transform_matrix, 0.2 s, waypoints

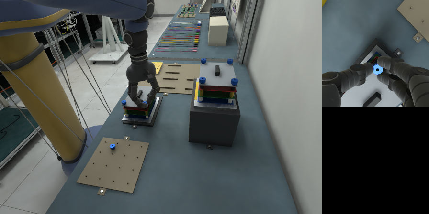R 533 -435 105, -1 0 -100, -94 -34 0, 6, tips 0 -15 176, 15 13 178, -15 14 178. Base. Camera 570 -1029 538, 3 78 -62, 99 -10 -7
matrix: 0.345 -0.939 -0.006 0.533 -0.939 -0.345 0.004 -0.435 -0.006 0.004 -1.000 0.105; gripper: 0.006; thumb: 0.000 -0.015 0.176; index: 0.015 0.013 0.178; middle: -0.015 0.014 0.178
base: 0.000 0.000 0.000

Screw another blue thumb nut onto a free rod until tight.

matrix: -0.401 -0.916 -0.002 0.533 -0.916 0.401 0.010 -0.437 -0.009 0.006 -1.000 0.105; gripper: 0.000; thumb: 0.000 -0.008 0.173; index: 0.015 0.008 0.176; middle: -0.015 0.008 0.176
